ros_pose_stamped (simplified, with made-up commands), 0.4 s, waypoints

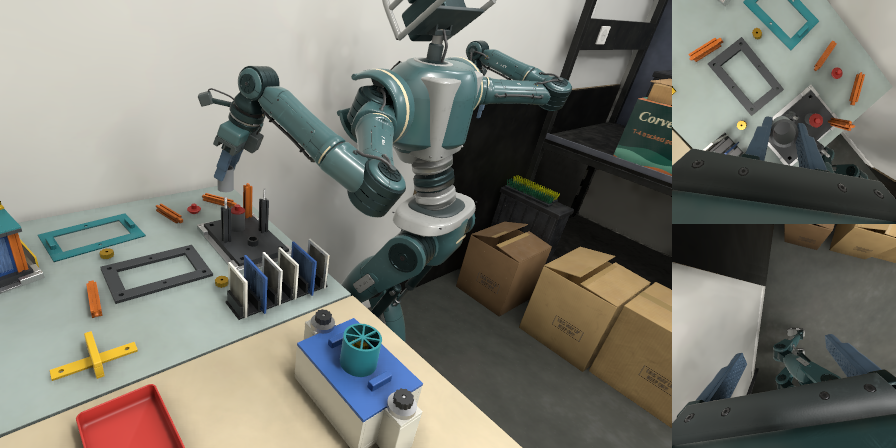R 102 -469 217, 0 0 -100, -98 -18 0, 110. L 195 542 216, 32 15 -94, 38 -92 -1, 33. Base. Camera -510 1113 613, 50 -71 -49, -78 -62 11
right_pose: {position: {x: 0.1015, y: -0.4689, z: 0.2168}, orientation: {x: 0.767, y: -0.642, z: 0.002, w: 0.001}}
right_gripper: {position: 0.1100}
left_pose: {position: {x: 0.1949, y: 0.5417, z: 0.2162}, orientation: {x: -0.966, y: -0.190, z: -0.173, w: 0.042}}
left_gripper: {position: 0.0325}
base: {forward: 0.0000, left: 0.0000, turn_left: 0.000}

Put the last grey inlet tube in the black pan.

right_pose: {position: {x: 0.1015, y: -0.4690, z: 0.2167}, orientation: {x: 0.767, y: -0.642, z: 0.002, w: 0.001}}
left_pose: {position: {x: 0.1707, y: 0.4886, z: 0.1208}, orientation: {x: -0.976, y: -0.134, z: -0.170, w: 0.026}}
left_gripper: {position: 0.0000}
base: {forward: -0.0002, left: 0.0001, turn_left: 0.000}
